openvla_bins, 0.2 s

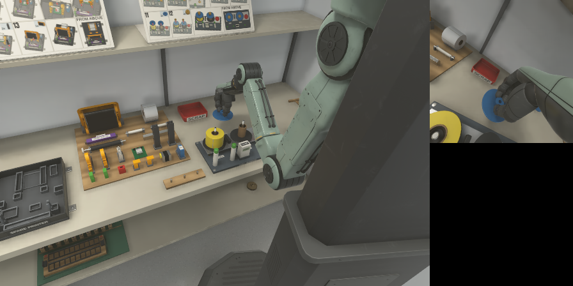R 36 -136 1111, -6 74 67, -38 -64 67, 15, tips 20 39 148, 31 75 149, 8 73 149, -13 52 68. Base. Camera 747, 6 -74 -67

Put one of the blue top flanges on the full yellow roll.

120 134 94 129 125 124 1 128 128 128 128 128 128 128 128 128 128 128 128 128 128 128
